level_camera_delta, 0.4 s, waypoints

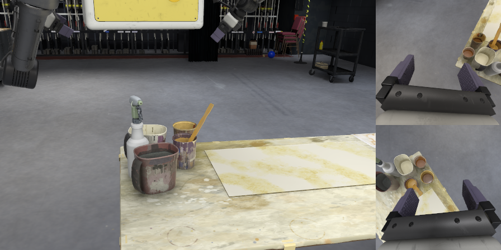R 131 117 1410, -58 74 34, 28 -21 94, 94. L -503 99 1382, 59 50 63, 52 36 -77, 94. Base. Camera 665, 1 35 94, 100 -2 0

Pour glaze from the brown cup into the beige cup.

R501501498500500500500 L501501498500500500500 B498500500
